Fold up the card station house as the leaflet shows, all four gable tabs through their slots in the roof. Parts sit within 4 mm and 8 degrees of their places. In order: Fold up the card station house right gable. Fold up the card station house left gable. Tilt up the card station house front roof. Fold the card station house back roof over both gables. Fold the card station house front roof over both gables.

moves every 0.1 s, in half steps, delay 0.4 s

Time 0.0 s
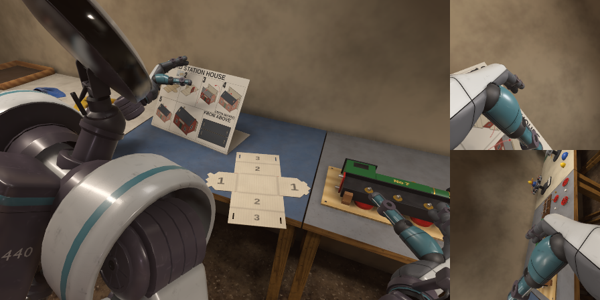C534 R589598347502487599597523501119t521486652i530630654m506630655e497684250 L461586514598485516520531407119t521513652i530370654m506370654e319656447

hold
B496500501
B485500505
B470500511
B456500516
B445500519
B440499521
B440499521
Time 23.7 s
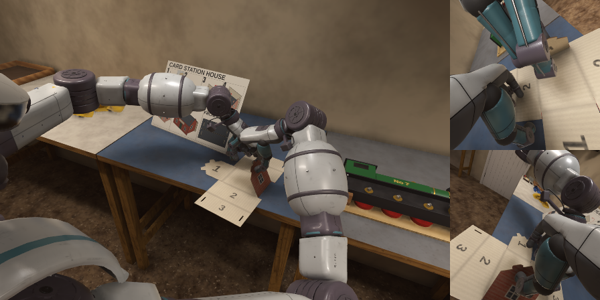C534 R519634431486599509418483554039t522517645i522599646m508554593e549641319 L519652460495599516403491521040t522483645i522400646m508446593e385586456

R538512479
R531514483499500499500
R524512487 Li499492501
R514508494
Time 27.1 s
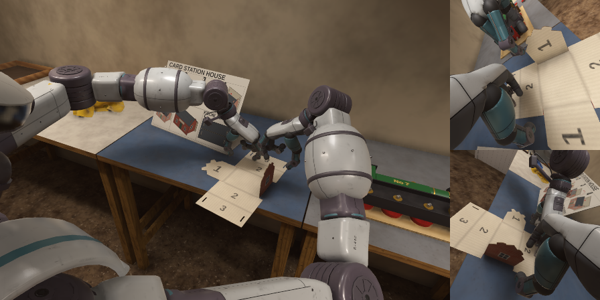C534 R543633433503600497421504561039t522517645i522599646m508554593e554630322 L516646460497599514402494521042t522483645i521395647m508446593e382584457

R499570518499492496500 L432500497486498480500e398532497
R500550511500496497500 L438498497487498482500
R500538506 L449506497489498486500
R499530501 L462512499492498492500
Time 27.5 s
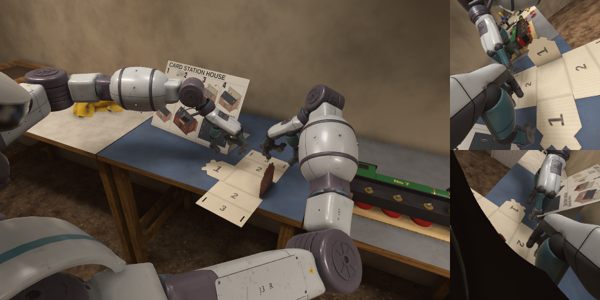C534 R546643445507600495414509550039t522517645i522599646m508554593e549625336 L502642460510599506402509518040t522483645i522400646m508446593e362586459

R500520500 L477514500494498494500
R501516499 L490512499
hold
R503516500 L501504501
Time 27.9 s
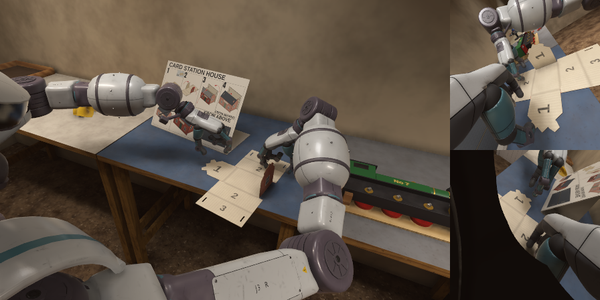C534 R546653447509599495413510548039t522517645i522599646m508554593e547629338 L491642459522598498404522515040t522483645i522401646m508446593e343593458

Ri500502501
hold
Ri499502502
Ri499503502
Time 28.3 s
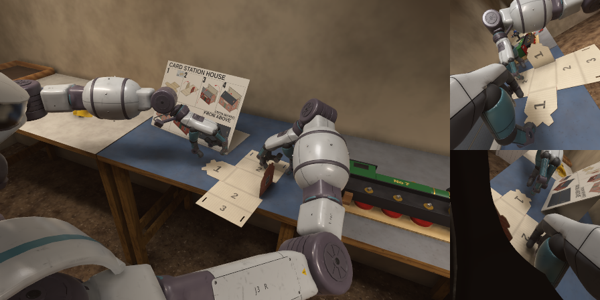C534 R546653447508600496413509548039t522517645i522598646m508554593e546630338 L488644458524597497404524514040t522483645i522401646m508446593e339595457

L504504501
L506504503
hold
Ri499504502
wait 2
Ri499505502 L507524501
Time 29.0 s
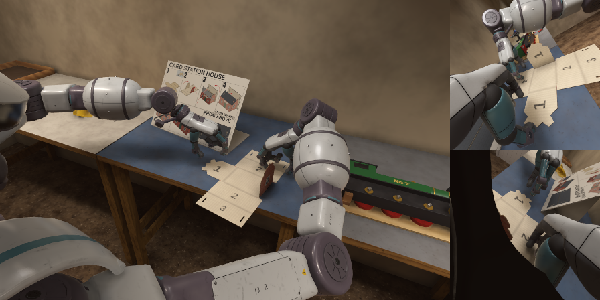C534 R546653447507600496413508548039t522517645i522598646m508554593e546630338 L489644458524597497404524514040t522483645i522401646m508446593e339595457

L511544500
L511542500
Ri499505501 L507524501
L510510501
L514506500e514494503
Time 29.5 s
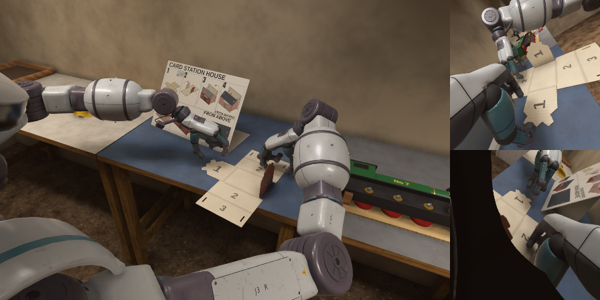C534 R546653447507600496413508548039t522517645i522598647m508554593e546630338 L490647458524597497404524514040t522483645i522401646m508446593e340596457

Ri499506501 L517504500t501500500
L514504500
L511498500
L508490500
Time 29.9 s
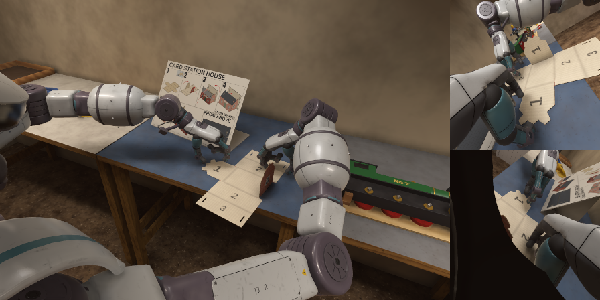C534 R546653447507600496413508548039t522517645i522598647m508554593e546630338 L491651458524597497404524514040t521483645i522401646m508446593e342599457

L508474500t500498499
L511460497t500496499
Ri499507501 L516450493
L521446487t500495499e518470504
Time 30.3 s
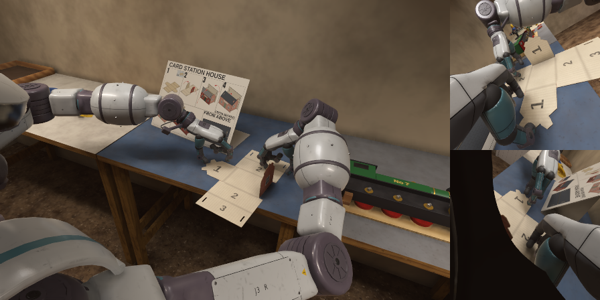C534 R546653447507600496413508548039t522517645i522598646m508554593e546630338 L493651458523597497404523514042t522486646i522401646m508446593e344598458

L533442482t500495498e524466504
Ri499507502 L537446477t500494498e533470504
L516468487499502499500e510484501
L487494501499504499500
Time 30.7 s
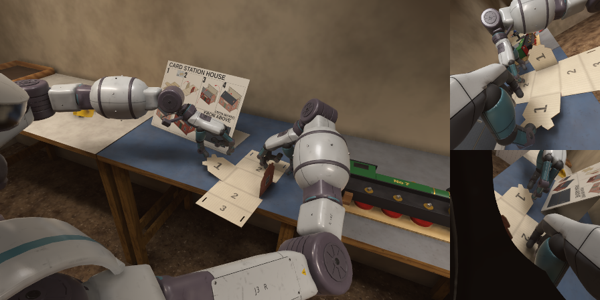C534 R546653447508600496413508548039t522517645i522598646m508554593e546630338 L495642457523597497404523514042t522486646i522401646m508446593e345595458

Ri499507501 L470522513499510499500
Ri499506501 L470542516500520500500t500502501
R500518500 L475560514500528503500t500503501
L479566513499530504500
